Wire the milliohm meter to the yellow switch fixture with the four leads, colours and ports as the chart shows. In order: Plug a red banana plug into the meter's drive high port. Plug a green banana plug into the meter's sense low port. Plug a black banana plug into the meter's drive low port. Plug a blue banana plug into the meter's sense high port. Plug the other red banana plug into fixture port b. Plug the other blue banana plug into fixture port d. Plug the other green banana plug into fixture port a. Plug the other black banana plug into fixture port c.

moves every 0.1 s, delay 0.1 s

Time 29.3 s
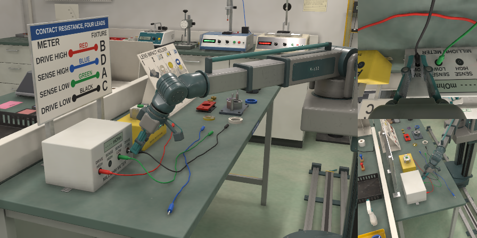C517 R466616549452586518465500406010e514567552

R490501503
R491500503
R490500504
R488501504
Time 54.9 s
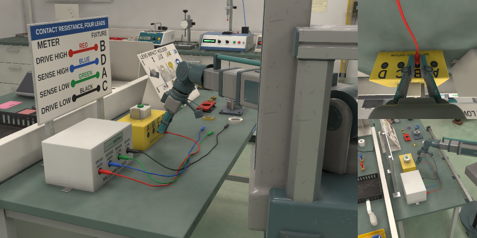C517 R483616595459590516465501406011e522564567

R493500503
R491500503
R490500504500499501500
R491500503
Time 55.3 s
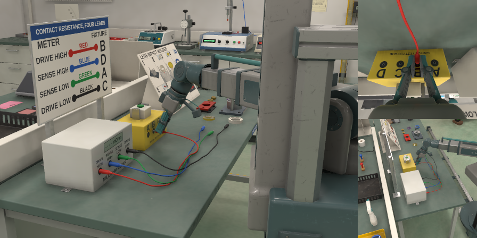C517 R482616596460590516465501406011e520564567

R490500504
R488500504
R487500504
hold
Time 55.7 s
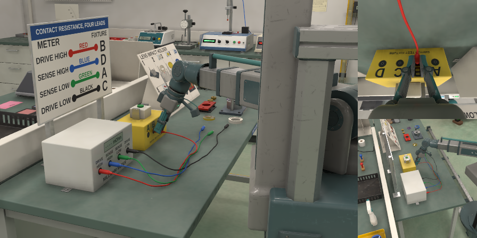C517 R481616597460591515465500406011e519564569

R491500503
hold
hold
R497500500
R502500498
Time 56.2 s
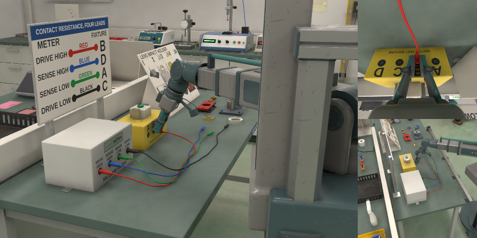C517 R480616597461591515465500406010e518564569

R503500498
hold
hold
R501500498499500500515
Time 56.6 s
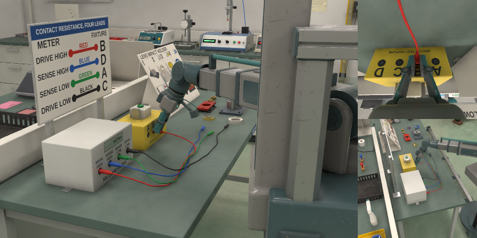C517 R480616597459590516465501406010e519565568

hold
hold
R500499499
hold
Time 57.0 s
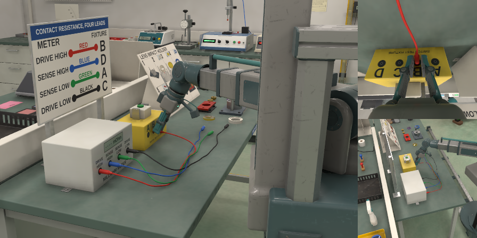C517 R480616596459590515465500406021e519565568

hold
hold
hold
R508489497500503500504
R518479496501507500508
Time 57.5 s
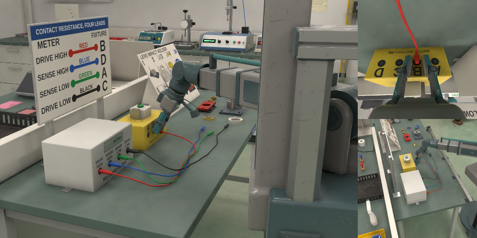C517 R480616596459590515465500406026e519565568

R530472501501517501500
R537473509501527501500
R537482519501534502500
R534492526502537502500
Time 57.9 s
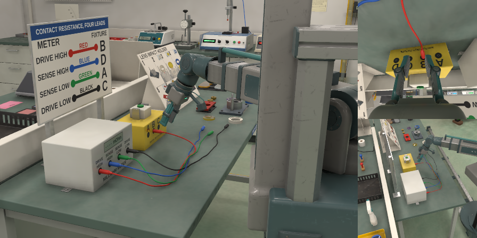C517 R490607597462589524447500415034e525559564

R531500530502538502500
R529504532503538502500
R529505533503539501500
R528505533503539501500
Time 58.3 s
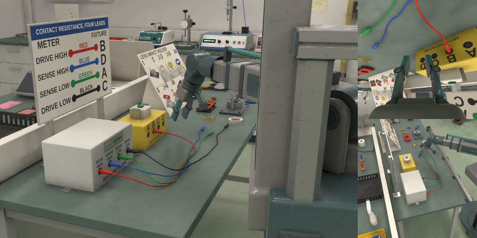C517 R500607607474588540417500445034e529558564

R529506533503539501500
R529508533503538501500
R531511534503538500500
R531513534502538499500
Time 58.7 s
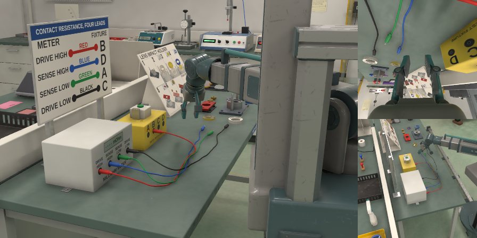C517 R509609618492586550401499486034e528560568

R527513530501533499500
R522511524501526500500
R514508515501516500500
hold
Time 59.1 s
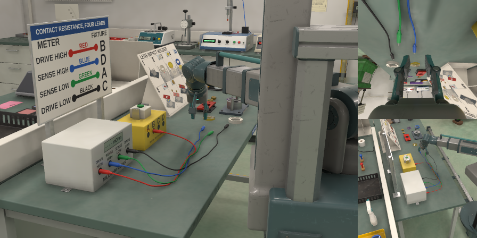C517 R518613628511586550402500521034e526564577

hold
hold
hold
R502511507500501500500
R504522514
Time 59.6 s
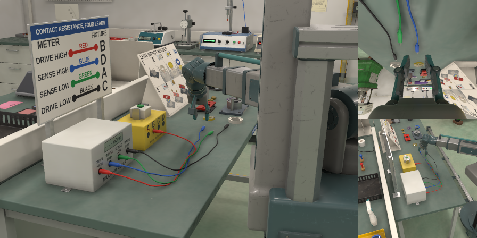C517 R519614629513586550403500525034e525565579

R505531519
R505532519500501500500
R504525515
R504517510
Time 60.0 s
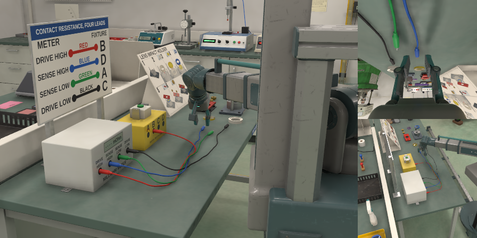C517 R520622634513586550403500526034e526572584

R502509505
R501504502
hold
R500501500500500500466
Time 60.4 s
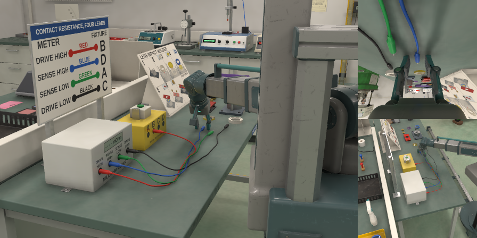C517 R521627637514585550404500527034e526576587

hold
hold
hold
hold
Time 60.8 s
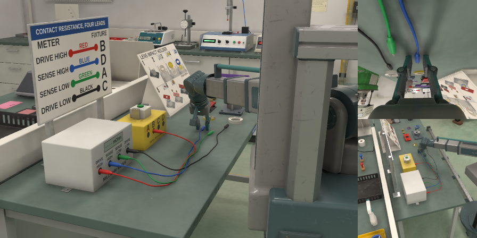C517 R521627637514585550404500527018e526576587

hold
hold
hold
R499489499500494500500
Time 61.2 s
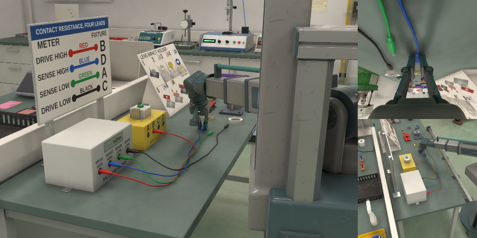C517 R521627637514585550404500527011e526576587

R497477497500487500500
R494464493500478500500
R491458489500470500500
R487462484500466500500
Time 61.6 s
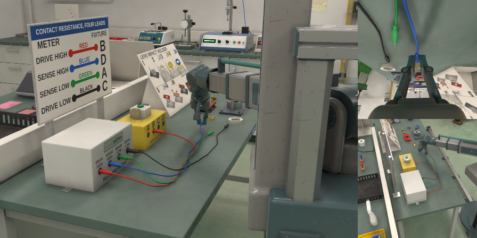C517 R520619635506586551401500511011e529571585

R485471480500463500500
R482481477500463500500
R480489475500462500500
R479494474500463500500
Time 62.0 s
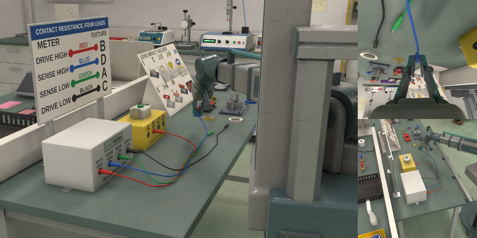C517 R515610629485586549404500471011e535562579

R479497473500462500500
R478500473500462501500
R476502475500462501500
R473507479500463501500
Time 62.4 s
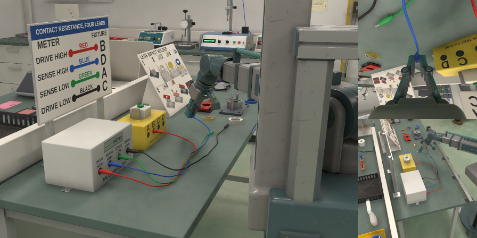C517 R508609620466586539425500434011e539561576

R470512485500464500500
R470517492500468500500
R472518499500475500500
R481514502500484500500
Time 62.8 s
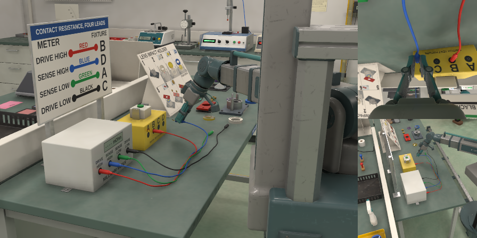C517 R498613615454586523456500410011e537564579

R490508502
hold
hold
hold
hold
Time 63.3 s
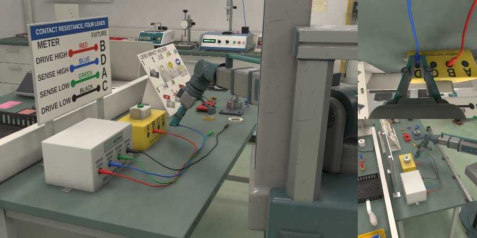C517 R495616615452586518465500406011e534567583

R498500501
R495500501
R493500502
R492500502
R493500503
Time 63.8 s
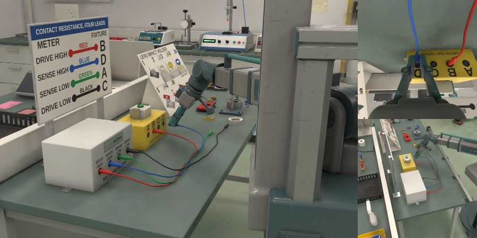C517 R493616616452586518465500406011e533567584

R493500503
R493500503
R493500502
R493500502
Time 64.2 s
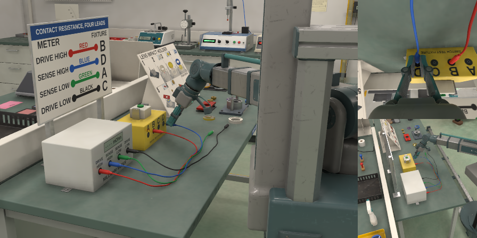C517 R491616617452586518465500406011e531567585

R492500503
R491500504
R491500503
R491500504
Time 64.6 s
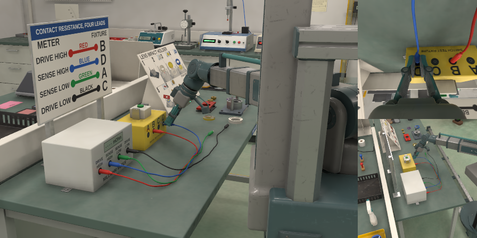C517 R489616617452586518465501406011e529566585

R489501504
R488501505
R489501504
R491500503
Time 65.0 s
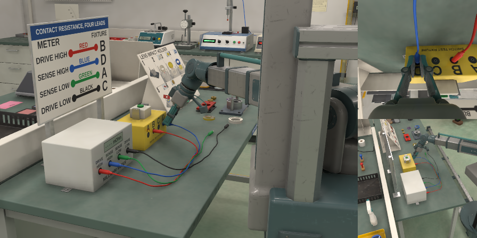C517 R488616618453587518465501406011e527566586

hold
hold
R497500501
R501500499
R502500499
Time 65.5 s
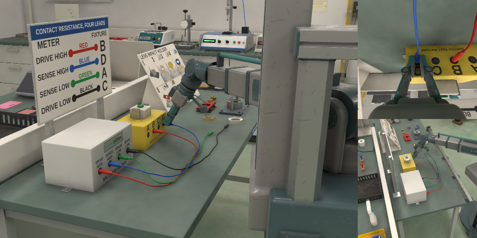C517 R488616618453587518465501406011e527566586

R502500498
hold
hold
R501500499499500500515
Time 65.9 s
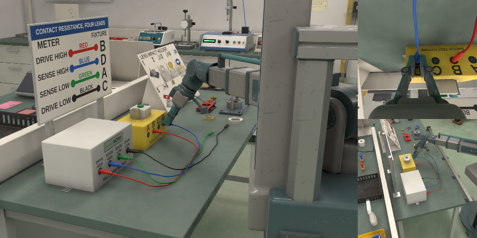C517 R488616618452586519465501406011e528567586

R500500499
hold
hold
hold
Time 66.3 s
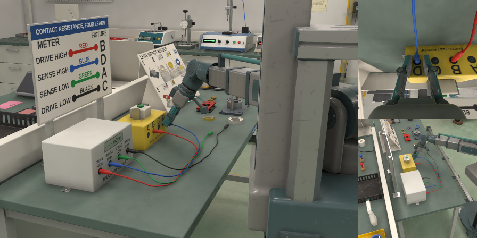C517 R488616618452586518465500406026e528567586

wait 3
R508489498500503500505
R517479495500508500509
R527474493500518500500
R532476493500528500504
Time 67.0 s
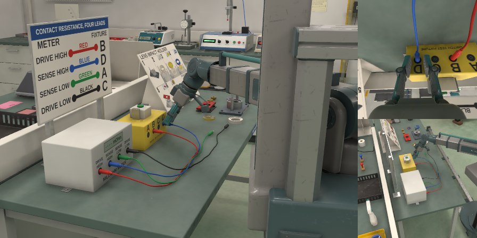C517 R490613617452586519462500407032e530564585

R531484495500534500500
R529490497501537500500
R526496499500538500500
R524500500500538500500
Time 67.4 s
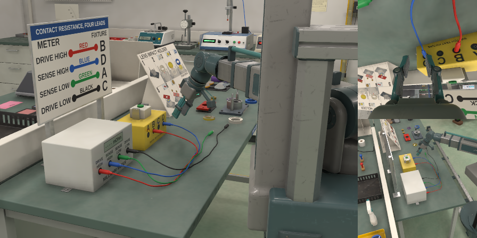C517 R500607615462586534433500425036e535559575

R522502500500538500500
R522504501500539499500
R522505501500539499500
R522506501500539500500
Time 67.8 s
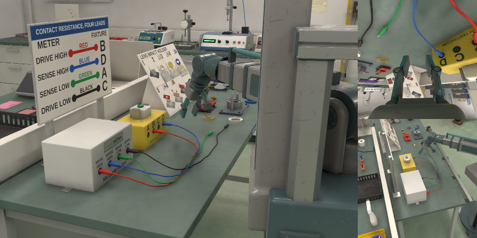C517 R508607615479586547408500460036e533559568

R523507500500538500500
R523508500500538500500
R523510499500538500500
R523511499500538500500
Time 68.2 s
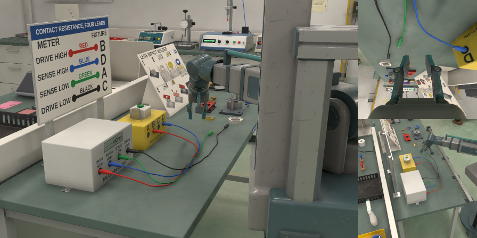C517 R516610616501586551400500502036e529561566

R521511499500533500500
R517510500500526499500
R511507500500516499500
hold
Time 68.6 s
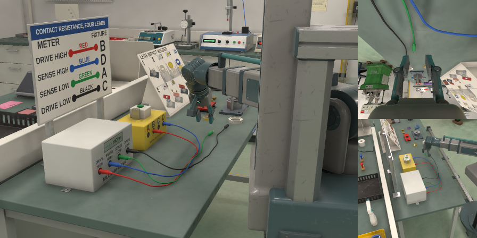C517 R522613615520586546408500540036e526564569

hold
hold
hold
R503512506500499500488
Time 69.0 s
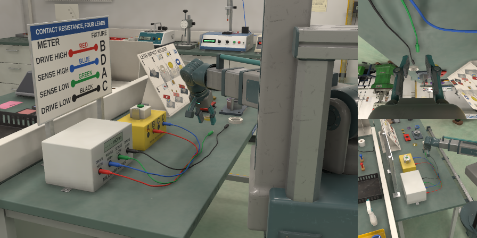C517 R524614615524586545411500546036e525565570

R506523511500498500485
R508531516500497500500
R508532517
R506525513
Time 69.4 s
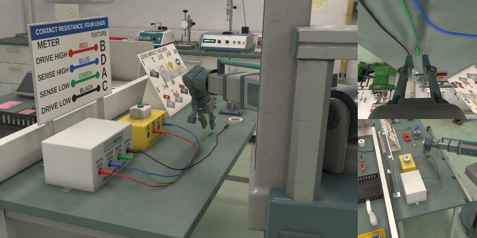C517 R526621619523586545410500544021e527570572

R505518509
R503509505
hold
hold
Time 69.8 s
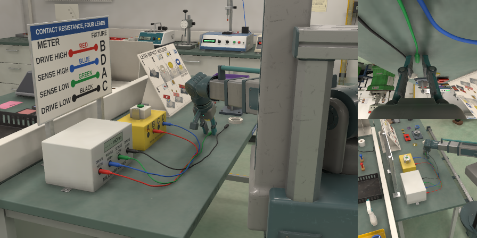C517 R527627622522586546410500544021e528575575

R500501500500500500479
hold
R500500500
hold
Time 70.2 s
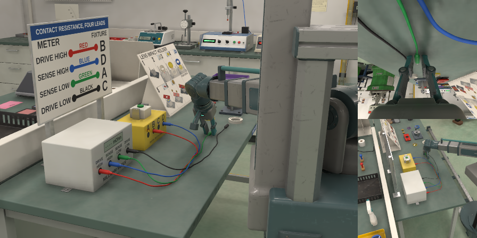C517 R527627622522586546410500544014e528576575

hold
hold
hold
hold
R498491498500494500500
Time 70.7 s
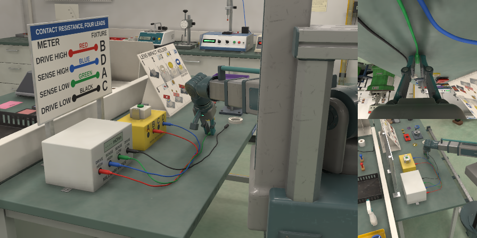C517 R527627622522586546410500544010e528576575

R495480495500487500500
R491466490500478500500
R487458485500471501500
R481460479500466501500
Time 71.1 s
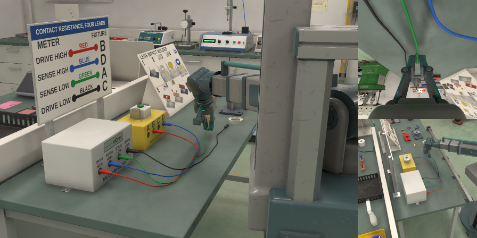C517 R525620620515586548404501529010e530571573

R476468474500464500500
R470480467501464500500
R467489463501464500500
R465495460500464501500
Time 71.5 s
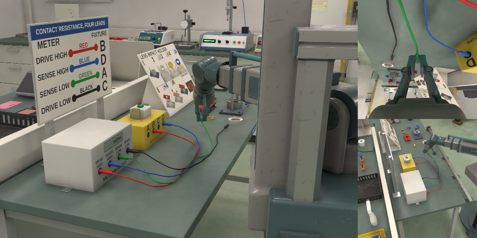C517 R517610611495586550401501489010e534562563

R463498458500463501500
R463499458500463500500
R463499457500463500500
R463500458499463500500
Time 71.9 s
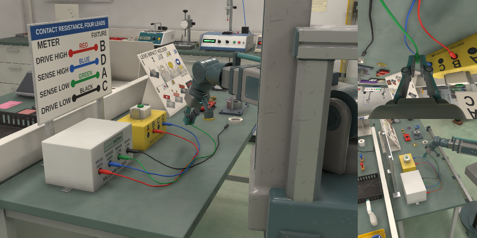C517 R506609598475586545413501450010e535561553

R462502460499463500500
R460507468499463500500
R459513477500464501500
R463519489499469501500
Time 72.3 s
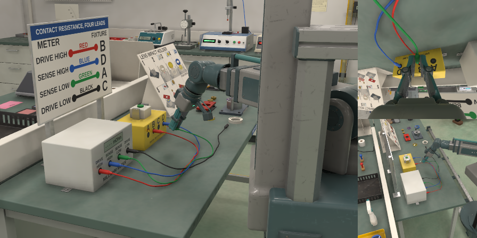C517 R493610585460586530441501419010e533561548

R469520497499476501500
R480515501499485500500
R490508501500492500500
hold
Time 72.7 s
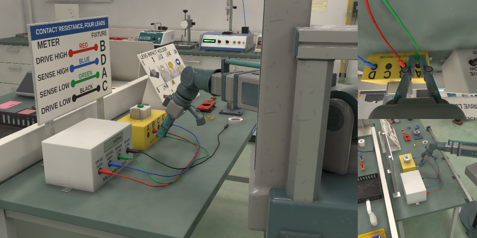C517 R483616584453586518464500407010e527566554

hold
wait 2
R499500501
R496500502
R494500503
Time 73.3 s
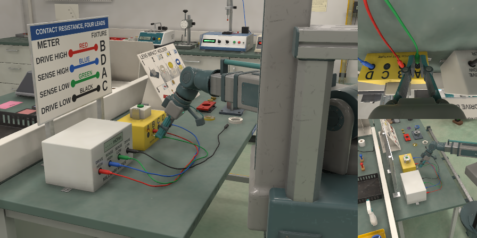C517 R483616584452586518465500406010e526566554

R493501503
R493501503
R493500503
R493500503
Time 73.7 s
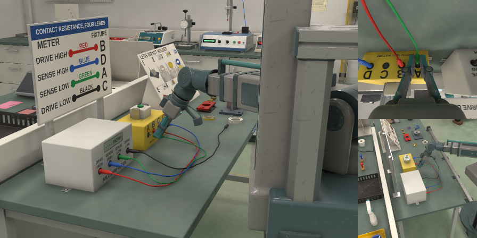C517 R481616584452586518465500406010e524567555

R493500502
R493500503
R492500503
R491500504
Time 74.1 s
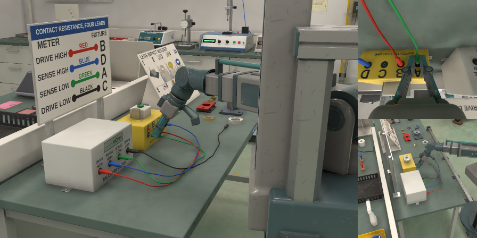C517 R479616585453586518465500406010e523566556

R491500504
R491500504
R490500504
R488500505
